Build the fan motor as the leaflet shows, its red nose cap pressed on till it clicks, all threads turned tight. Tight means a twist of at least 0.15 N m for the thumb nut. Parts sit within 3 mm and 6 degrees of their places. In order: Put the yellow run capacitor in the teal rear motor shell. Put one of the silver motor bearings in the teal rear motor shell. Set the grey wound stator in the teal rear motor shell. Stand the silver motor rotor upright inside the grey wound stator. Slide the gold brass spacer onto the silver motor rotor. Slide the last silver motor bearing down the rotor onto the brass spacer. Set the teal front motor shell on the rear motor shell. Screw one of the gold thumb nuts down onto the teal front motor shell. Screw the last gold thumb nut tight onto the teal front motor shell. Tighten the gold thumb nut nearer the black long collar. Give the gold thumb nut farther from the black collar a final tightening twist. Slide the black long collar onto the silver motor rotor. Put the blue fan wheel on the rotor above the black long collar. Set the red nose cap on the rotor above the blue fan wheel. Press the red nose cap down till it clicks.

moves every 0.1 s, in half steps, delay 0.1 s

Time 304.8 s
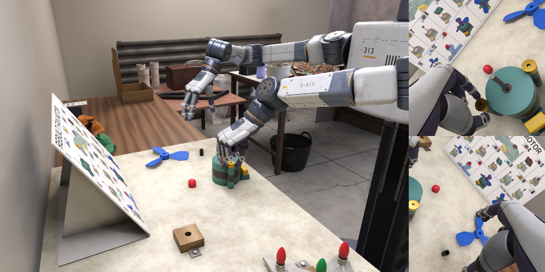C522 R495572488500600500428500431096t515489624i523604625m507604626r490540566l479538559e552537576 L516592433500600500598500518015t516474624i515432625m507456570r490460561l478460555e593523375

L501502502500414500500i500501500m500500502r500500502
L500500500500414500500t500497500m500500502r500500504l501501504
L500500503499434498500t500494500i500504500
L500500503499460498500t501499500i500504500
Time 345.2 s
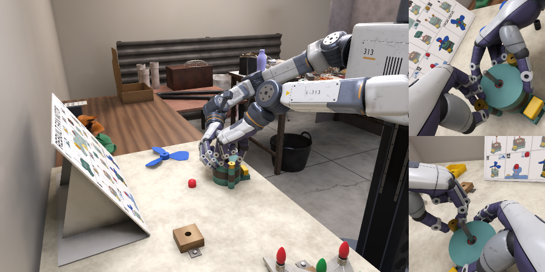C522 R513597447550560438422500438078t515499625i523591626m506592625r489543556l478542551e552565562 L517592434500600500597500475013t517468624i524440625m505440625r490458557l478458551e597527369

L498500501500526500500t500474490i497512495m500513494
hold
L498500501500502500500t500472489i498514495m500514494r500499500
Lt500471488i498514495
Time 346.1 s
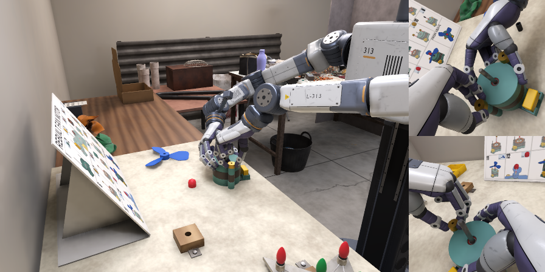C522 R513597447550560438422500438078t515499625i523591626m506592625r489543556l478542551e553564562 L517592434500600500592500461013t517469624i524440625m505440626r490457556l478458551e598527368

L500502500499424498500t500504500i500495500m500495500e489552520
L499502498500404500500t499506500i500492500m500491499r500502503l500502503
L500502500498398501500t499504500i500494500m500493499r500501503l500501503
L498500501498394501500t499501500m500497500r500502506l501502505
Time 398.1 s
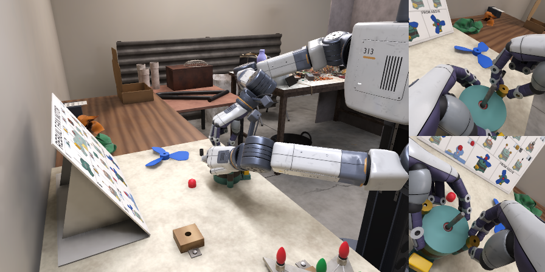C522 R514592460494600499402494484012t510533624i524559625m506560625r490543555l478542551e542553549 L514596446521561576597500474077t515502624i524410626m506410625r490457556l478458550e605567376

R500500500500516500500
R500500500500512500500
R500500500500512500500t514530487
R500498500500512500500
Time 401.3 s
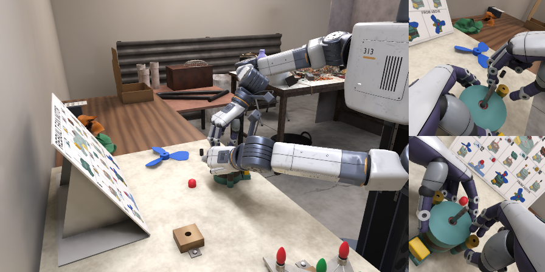C522 R513592461495600497414494450028t515525624i524568626m507568625r490540566l479539559e544550558 L514596446520561576597500474077t515502624i524410626m506410625r490457556l478458550e605567375

R498500501499466498500
R500500503499466498500
R498498501498476501500
R500500500
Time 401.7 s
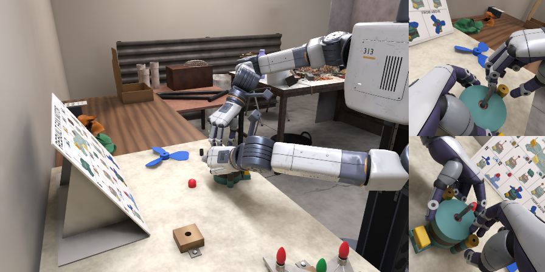C522 R513592461496600495428494430028t515525624i524568626m507568625r490540566l479539559e546548562 L514596446520561576597500474077t515502624i524410626m506410625r490457556l478458550e605567375

hold
Rt500503501i500495500m500496500
Rt500504501i500494500m500495500
Rt500505500i500493500m500495500
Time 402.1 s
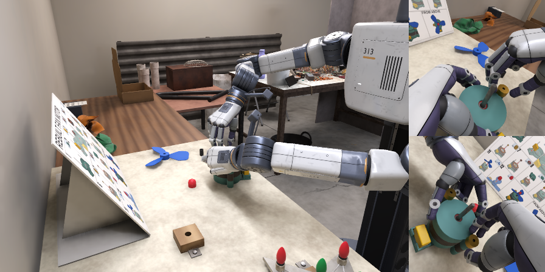C522 R513592461495600495430493429024t515527625i524565626m507566625r490540566l479539559e546548563 L514596446520561576597500474077t515502624i524410626m506410625r490457556l478458550e605567375

Rt500506500i500493500m500494500
Rt500506500i499498500m500495500
Rt500501500i499499499m500497500
Rt501510497i498492498m499496498r500500499
Rt502520492i498486495m499491495r500500497l501501498
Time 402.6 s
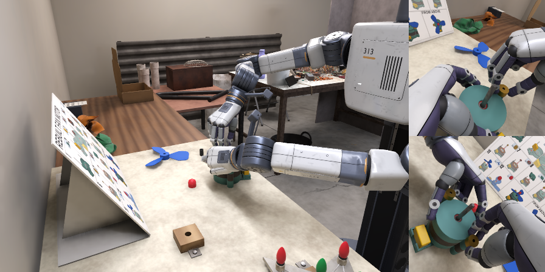C522 R513592461495600495430493429016t515530625i524562626m507561626r490540566l479539559e546548563 L514596446520561576597500474077t515502624i524410626m506410625r490457556l478458550e605567375

Rt502525490i498484494m499489494
Rt502525490r500500497l501500497
Rt502525490i497484494m500489495r500500497l500500497
Rt501520493i497487496m500491496r500500497
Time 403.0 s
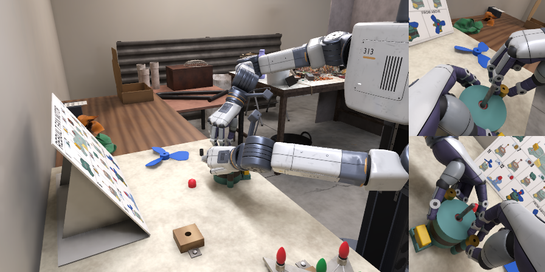C522 R514592461496600495430493429012t516532624i525560626m506560625r490540562l479539557e546548563 L514596446520561576597500474077t515502624i524410626m506410625r490457556l478458550e605567375

Rr500500497l500500498
Rr500501497l501501498
Rl501501498
hold
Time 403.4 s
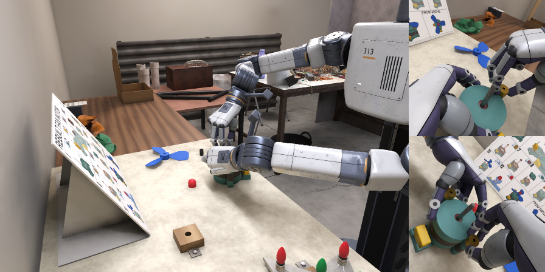C522 R513592461496600495430493429013t515532624i525560626m506560625r490540559l479540554e546548563 L514596446520561576597500474077t515502624i524410626m506410625r490457556l478458550e605567375

R500500500500512500500t501522492i496486495r500501498l500501498
R500500500500526500500
R500500500500534500500
R500500500502536499500t503522492m500490496r499501499l499501499
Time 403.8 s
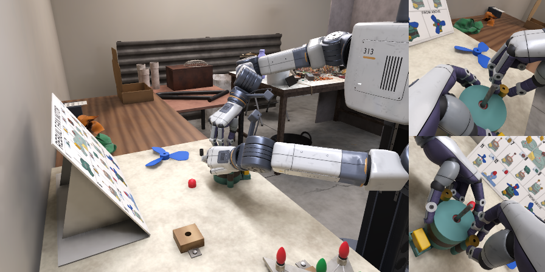C522 R513592461495600495421493439013t514532624i524560626m506560625r490541557l479541552e546549562 L514596446520561576597500474077t515502624i524410626m506410625r490457556l478458550e605567375

R500500500502536499500
R501500502501536502500t506523492m500489495r499502499
R501500502501536502500t507526490i497485494m499487494e489504472
R500500503502534499500t509528488i496484493m499484492
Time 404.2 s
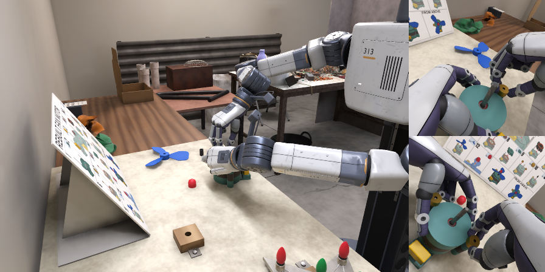C522 R514592461494600497408493461012t511533624i524559626m507561626r490543556l478542551e544552556 L514596446520561576597500474077t515502624i524410626m506410625r490457556l478458550e605567375

R498500501502536499500t510530487i496484493m498483492
R498500501500536500500t512530487
R500498503501528502500
R500498503503518500500t515530487
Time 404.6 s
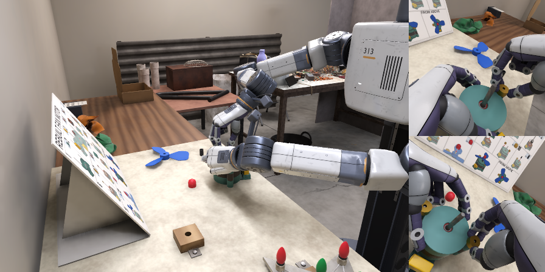C522 R514592461494600498401494485010t508534623i525558625m505560625r489543556l477542551e542553549 L514596447521561576597500474077t515502625i524410626m506410626r490457556l478458550e605567376

R498498501502514499500
R500498500500514500500
R500498500500514500500
R500498500500512500500t516530487i496484493
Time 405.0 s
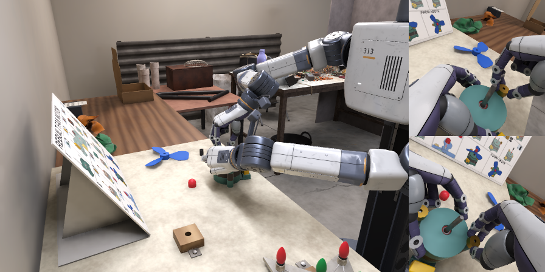C522 R514592461494600500400494496010t508534623i525558625m504560625r489543556l477542551e541554546 L514596447521561576597500474077t515502625i524410626m506410626r490457556l478458550e605567376

R500498500500512500500
R498498501500512500500t517530487i496483493
R500500500500512500500
R500500500500514500500t518531486i494483493
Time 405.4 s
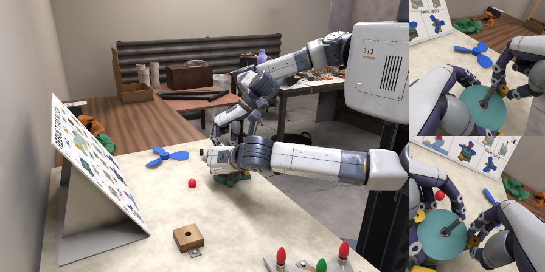C522 R514592461494600500400494504009t509534623i526557625m504559625r489543556l477542551e541555543 L514596447521561576597500474077t515502625i524410626m506410626r490457556l478458550e605567376

R500498500502514499500
R500498500502512499500
R500500500500498500500 L500500500500500500500
hold
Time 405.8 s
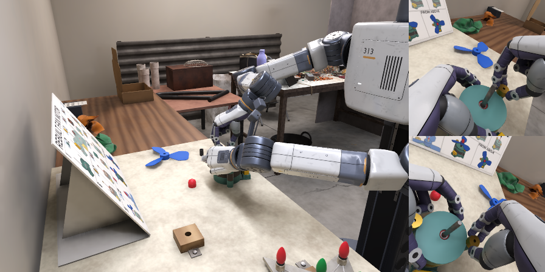C522 R514592461494600501401494511011t511533624i523559626m504559625r489543556l477542551e541556540 L514596447521561576596500474077t515502625i524410626m506410626r490457556l478458550e605567376

Rt517531486m501487493
hold
hold
Rt511523491i498486494m501491495
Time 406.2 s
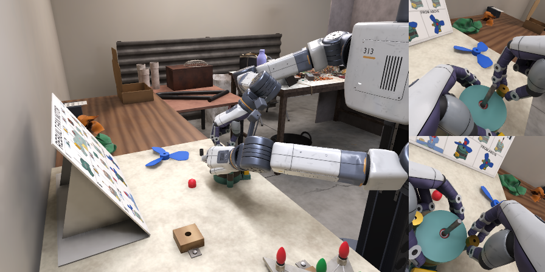C522 R514592461494600500401494508011t514533624i523560626m505558625r489543556l477542551e541556541 L514596447521561576596500473077t515502625i524410626m506410626r490457556l478458550e604567376

Rt503507499i499496499m500497499
Rt499499500i499501500m500501500
Rt499497500i499503500m499503500
Rt500495500i499506500m500505500
Rt501493500i500508499m501510500r500499502l500500503
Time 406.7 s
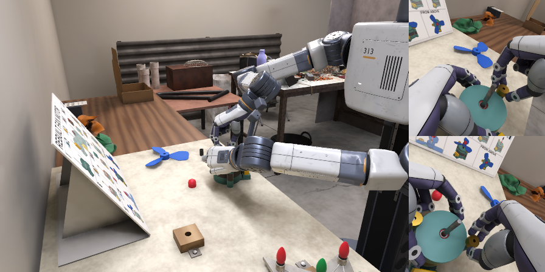C522 R514592461494600500401494509016t513530625i523562627m504560625r489543556l477542551e541556541 L514596447521561576596500474077t515502625i524410626m506410626r490457556l478458550e604567376

Rt502496500i500506499r500498506l501499504
Ri500502499m501503500r500498504l501497506
R500500500500496500500m501500500r500498506l501499503
R501500502500484500500r500499505
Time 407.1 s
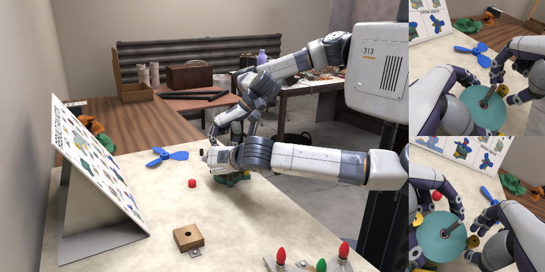C522 R514592461494600500401494509029t514525624i523569625m505569625r490541560l478541555e541556541 L514596447521561576596500474077t515502625i524410626m506410626r490457556l478458550e605567376

R501500502500470500500i501499500l500500502
R501500502500464500500
R501500502498464501500r500500501
R501500502498464501500l501500501
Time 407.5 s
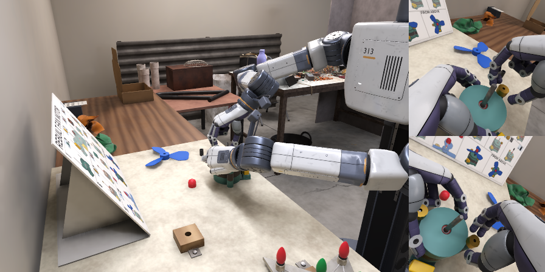C522 R514592461494600500401494491029t515525624i524568625m506569625r490540565l478540558e542555547 L514596447521561576596500474077t515502625i524410626m506410626r490457556l478458550e605567376

R501500502500464500500
R500500503500464500500e507482536
R498500501500464500500l500499501
R498500501500464500500
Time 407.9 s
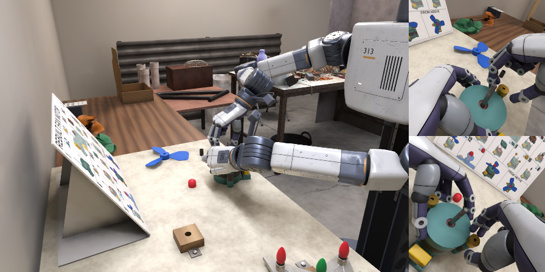C522 R514592461494600498407493464029t515525624i524568625m506569625r490540566l479540559e544552554 L514596447521561576596500474077t515502625i524410626m506410626r490457556l478458550e605567376

R500498500499464498500
R500498503499464498500
R500500503498466501500l501500500
R498500501498480501500
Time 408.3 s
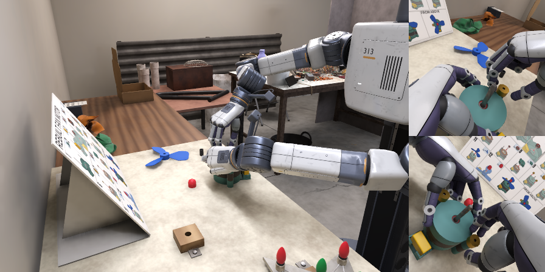C522 R514592461495600496421494438029t515525624i524568625m506569625r490540566l478539559e546549562 L514596447521561576596500474077t515502625i524410626m506410626r490457556l478458550e605567376

hold
hold
Rt500505500i500495500m500495500
hold
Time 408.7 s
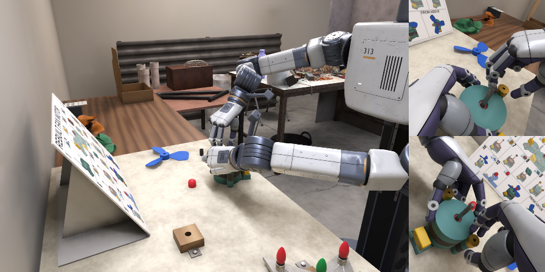C522 R514592461495600495425493434028t515525624i524568625m506568625r490540566l479539559e546549562 L514596447521561576596500474077t515502625i524410626m506410626r490457556l478458550e605567376

Rt500505500i500495500m500495500
Rt500505500i500495500m500495500
Rt500504500i499499500m500495500
Rt500505500i499500500m500500499
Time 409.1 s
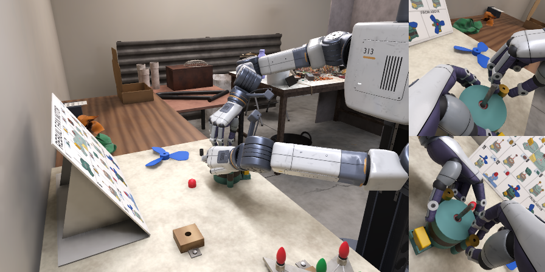C522 R514592461495600495425493434016t515531625i524562626m506562626r490540566l479539559e546549562 L514596447521561576596500474077t515502625i524410626m506410626r490457556l478458550e605567376

Rt501507498i499495499m500497498
Rt502517494i499489497m500492496r500500497l500500498
Rt503526489i498485494m499486494
Rt503526489i497485494m499486494r500500497l501500497
Rt503527489i497485494m499486494r500500497
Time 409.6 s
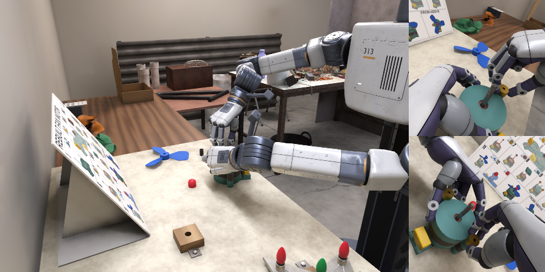C522 R514592461495600495425493434013t515534624i524561625m506562625r490540564l479539558e546549562 L514596447521561576596500474077t515502625i524410626m506410626r490457556l478458550e605567376

Rt503526489l501501498
Rr500500497l501501498
Ri497485495l500500498
Rr500501497l500500498
hold
Rr500501498l500501498
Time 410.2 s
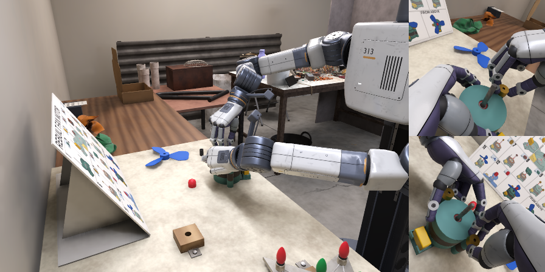C522 R514592461495600495425493434012t515534624i524561626m505561625r490540559l479540554e546549562 L514596447521561576597500474077t515502625i524410626m506410626r490457556l478458550e605567376

R500500500500502500500t503527488i497484494r500501498
R500500500500514500500t503528488i497483494m500486494
R500500500500528500500
R500500500500534500500t504529487r500501499l500501499
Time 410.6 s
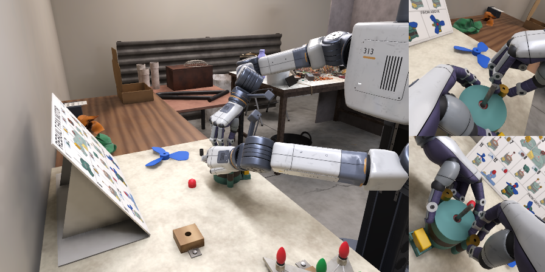C522 R514592461495600495421493439012t514534624i523561626m505561625r490541557l478541552e546549562 L514596447521561576597500474077t515502625i524410626m506410626r490457556l478458550e605567376

R500500500500534500500
R500500500502534499500e489504472
R500500500502534499500m500484493r499501500
R500500500500534500500
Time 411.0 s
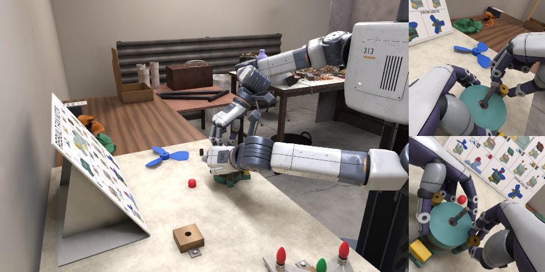C522 R514592461494600497408494461012t510534624i524560625m505562626r490542556l478542551e544551556 L514596447521561576596500474077t515502625i524410626m506410626r490457556l478458550e605567376

R500500500500534500500t510528488m500484492
R498500501500534500500
R498500501502534499500t513528488i497486494m500483492
R500500500502534499500
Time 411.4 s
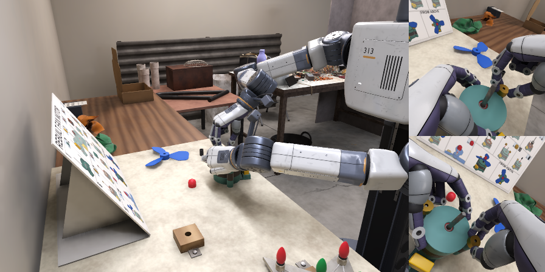C522 R514592461494600498401493485010t507535623i524558625m506562626r489543556l478542551e543554550 L514596447521561576596500474077t515502625i524410626m506410626r490457556l478458550e604567376

R500500500501532502500t516529488
R500500500500524500500
R500500500502516499500t519529487m498483491
R502500499500512500500
